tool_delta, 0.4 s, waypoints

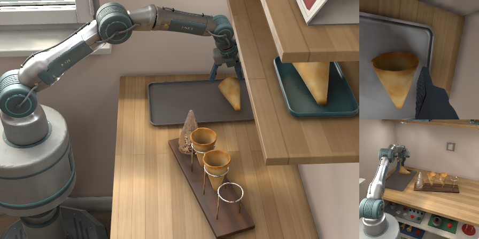R 223 1196 1608, 32 94 16, 95 -30 -10, 90. Base. Camera 1291, 0 66 75, 100 0 0

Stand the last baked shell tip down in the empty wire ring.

R500496535499500500500 B500500500
